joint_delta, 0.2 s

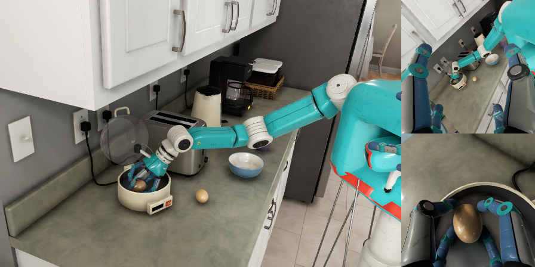R joints 36 35 -11 63 -150 57 -32, 660 -449 70, 64 -8 -76, -62 -64 -46, 49, tips 0 -31 123, 27 0 123, 0 32 122, -32 0 122. L joints 42 50 2 137 -66 61 -83, 288 113 476, 2 -98 -19, -98 -6 21, 126, tips 0 73 123, 73 0 123, 0 -73 123, -73 0 123. Torso joints 637. Camera 894 506 726, -39 -82 -42, -92 39 8

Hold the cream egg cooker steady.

R501500500497501499499515t500494500i509500500m500510501r489500501 L501500499499499500500500
